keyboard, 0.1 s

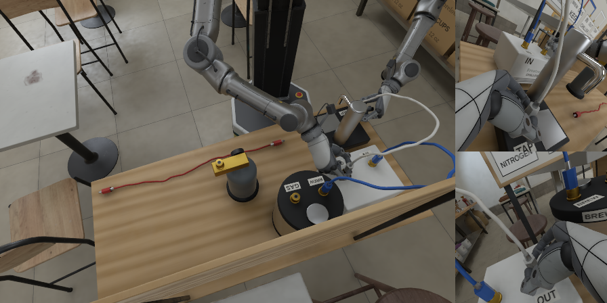R 315 748 318, 82 55 -15, -20 3 -98, 4, tips 18 37 121, 19 66 122, 7 48 68, -11 46 60. L 406 835 582, -89 45 -2, -5 -6 100, 4, tips 18 -37 121, 18 -66 123, 7 -49 68, -11 -47 60. Base. Camera 917, -7 88 46, 100 8 0

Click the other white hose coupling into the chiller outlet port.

R> x4 L> x4 thumb 0 -3 -2 index 0 3 -2
